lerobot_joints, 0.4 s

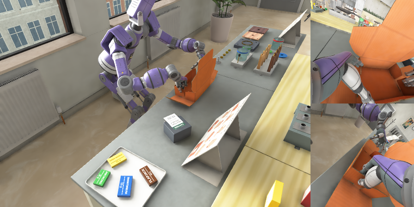R joints 81 45 -50 104 81 -69 -42, 516 -112 61, 16 -2 -99, 11 99 0, 0, tips 15 40 124, 24 52 125, 9 53 126, -10 40 61. L joints 61 43 -24 98 79 -59 40, 560 138 90, -14 -79 -60, -98 5 17, 96, tips 15 18 121, 23 -96 127, 5 -102 126, -10 -40 66. Torso joints 323. Base. Camera 969 -1257 925, -39 68 -62, 88 48 -3
{"right_j1.pos": 81.3, "right_j2.pos": 45.0, "right_j3.pos": -50.0, "right_j4.pos": 103.8, "right_j5.pos": 80.6, "right_j6.pos": -68.8, "right_j7.pos": -42.3, "right_grip.pos": 0, "right_thumb_x.pos": 15.1, "right_thumb_y.pos": 39.8, "right_thumb_z.pos": 124.0, "right_index_x.pos": 23.9, "right_index_y.pos": 52.1, "right_index_z.pos": 125.0, "right_middle_x.pos": 9.2, "right_middle_y.pos": 52.5, "right_middle_z.pos": 125.8, "right_ring_x.pos": -10.2, "right_ring_y.pos": 40.4, "right_ring_z.pos": 60.6, "left_j1.pos": 61.0, "left_j2.pos": 43.5, "left_j3.pos": -23.8, "left_j4.pos": 98.3, "left_j5.pos": 79.1, "left_j6.pos": -58.8, "left_j7.pos": 39.8, "left_grip.pos": 100, "left_thumb_x.pos": 14.8, "left_thumb_y.pos": 18.3, "left_thumb_z.pos": 120.7, "left_index_x.pos": 22.6, "left_index_y.pos": -96.1, "left_index_z.pos": 127.1, "left_middle_x.pos": 5.2, "left_middle_y.pos": -102.1, "left_middle_z.pos": 126.1, "left_ring_x.pos": -9.8, "left_ring_y.pos": -40.4, "left_ring_z.pos": 66.0, "t1.pos": 323.1, "forward.pos": 0.0, "left.pos": 0.0, "turn_left.pos": 0.0}

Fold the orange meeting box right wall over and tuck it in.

{"right_j1.pos": 80.7, "right_j2.pos": 43.6, "right_j3.pos": -50.5, "right_j4.pos": 100.4, "right_j5.pos": 79.6, "right_j6.pos": -67.2, "right_j7.pos": -45.3, "right_grip.pos": 0, "right_thumb_x.pos": 18.0, "right_thumb_y.pos": 59.8, "right_thumb_z.pos": 116.0, "right_index_x.pos": 21.8, "right_index_y.pos": 44.4, "right_index_z.pos": 121.8, "right_middle_x.pos": 5.2, "right_middle_y.pos": 40.6, "right_middle_z.pos": 118.8, "right_ring_x.pos": -10.2, "right_ring_y.pos": 42.2, "right_ring_z.pos": 56.1, "left_j1.pos": 61.6, "left_j2.pos": 43.1, "left_j3.pos": -24.5, "left_j4.pos": 97.2, "left_j5.pos": 79.2, "left_j6.pos": -59.8, "left_j7.pos": 39.8, "left_grip.pos": 100, "left_thumb_x.pos": 14.8, "left_thumb_y.pos": 18.4, "left_thumb_z.pos": 120.9, "left_index_x.pos": 15.6, "left_index_y.pos": -93.6, "left_index_z.pos": 126.9, "left_middle_x.pos": 8.2, "left_middle_y.pos": -104.1, "left_middle_z.pos": 126.1, "left_ring_x.pos": -10.0, "left_ring_y.pos": -40.3, "left_ring_z.pos": 66.3, "t1.pos": 322.9, "forward.pos": 0.0, "left.pos": 0.0, "turn_left.pos": 0.0}
